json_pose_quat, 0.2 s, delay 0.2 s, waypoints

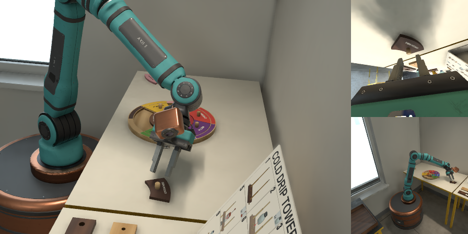R 695 -294 57, 3 -66 -75, 100 5 0, 34. Base. Camera 1132 -1115 687, -39 80 -45, 88 46 6
{"arm": {"position": [0.695, -0.294, 0.057], "rotation": [0.254, 0.645, 0.679, -0.242], "gripper": 0.034}, "base": [0.000, 0.000, 0.000]}

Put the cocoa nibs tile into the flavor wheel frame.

{"arm": {"position": [0.695, -0.307, 0.038]}}
